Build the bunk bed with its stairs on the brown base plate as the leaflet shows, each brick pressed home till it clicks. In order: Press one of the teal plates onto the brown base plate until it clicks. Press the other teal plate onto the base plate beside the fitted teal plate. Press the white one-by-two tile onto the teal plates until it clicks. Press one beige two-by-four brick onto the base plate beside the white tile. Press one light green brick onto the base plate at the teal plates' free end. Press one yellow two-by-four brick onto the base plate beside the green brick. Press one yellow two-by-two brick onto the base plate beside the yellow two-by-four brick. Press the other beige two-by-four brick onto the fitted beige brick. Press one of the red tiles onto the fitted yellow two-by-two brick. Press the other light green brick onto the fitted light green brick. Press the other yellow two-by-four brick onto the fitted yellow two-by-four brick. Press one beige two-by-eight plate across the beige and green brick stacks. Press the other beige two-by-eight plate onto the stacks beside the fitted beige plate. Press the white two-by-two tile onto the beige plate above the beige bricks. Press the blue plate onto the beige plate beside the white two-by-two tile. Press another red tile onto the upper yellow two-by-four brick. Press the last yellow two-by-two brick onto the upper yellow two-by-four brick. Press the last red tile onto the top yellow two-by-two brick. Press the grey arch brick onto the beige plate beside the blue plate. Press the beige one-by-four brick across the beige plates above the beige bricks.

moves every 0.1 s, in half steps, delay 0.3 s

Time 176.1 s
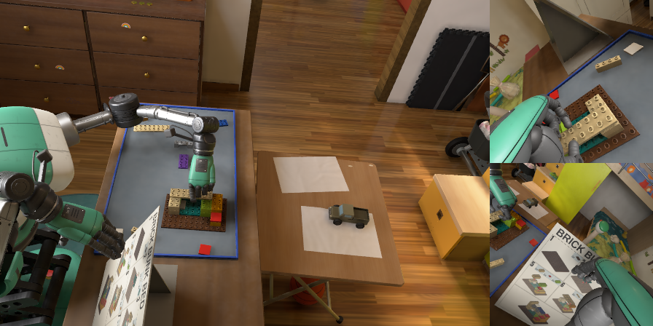C545 R440696377501600501600499503096t515488623i521606624m504606625r487607622l472604602e400702310 L491745455498600503498497600011t517472607i518436608m507455562r490457556l478458550e429724521

L500498500
hold
L499498502500502500500
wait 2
L500504500
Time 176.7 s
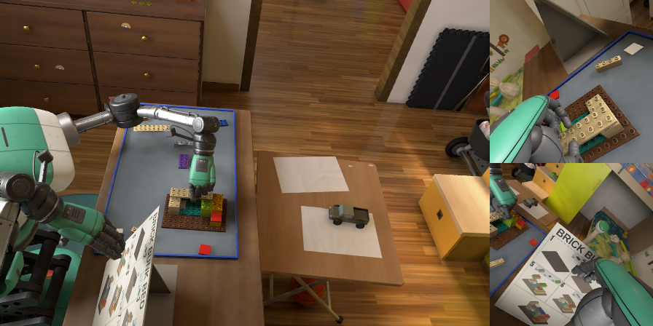C545 R441696376500600501600500503096t515488623i521606624m504606625r487607622l472604602e400702310 L492744455498600503498497600011t517472607i518436608m507455562r490457556l478458550e429724521

L500506500
L498510499
L498510499
hold
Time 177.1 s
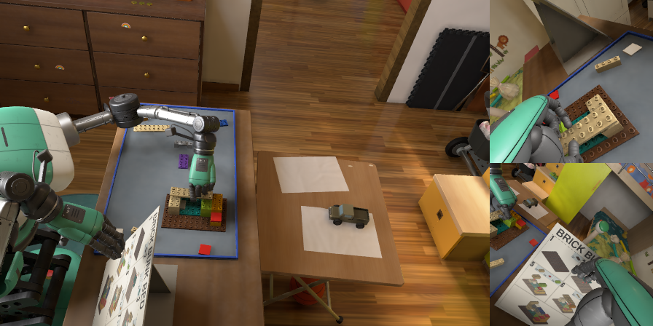C545 R441696377500600501600500503096t515488623i521606624m504606625r487607622l472604602e400702310 L492744456498600503499497600011t517472607i518436608m507455562r490457556l478458550e429724521

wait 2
L500506500t501496498i501504499
L500504500t500500501i500501500
Lt500501500i500499500
L500502500t499502500i499498500
